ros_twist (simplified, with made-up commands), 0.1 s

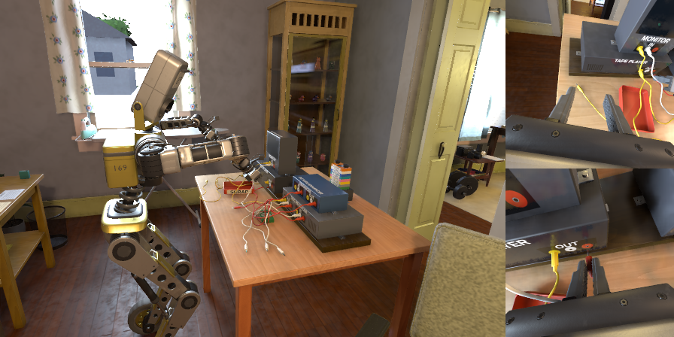R 567 46 861, 66 -1 -75, -1 -100 0, 10. L 454 366 999, 74 -20 -64, -26 -96 0, 47. Base. Camera 27 -1261 1409, 33 89 -31, 94 -34 2

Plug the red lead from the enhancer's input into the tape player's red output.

right_twist: {linear: {x: 0.010, y: 0.000, z: 0.004}, angular: {x: 0.02, y: -0.16, z: -0.07}}
right_gripper: {position: 0.000}
left_twist: {linear: {x: 0.000, y: 0.000, z: 0.000}, angular: {x: 0.00, y: 0.00, z: 0.00}}
left_gripper: {position: 0.047}
cmd_vel: {linear: {x: 0.000, y: 0.000}, angular: {z: 0.00}}
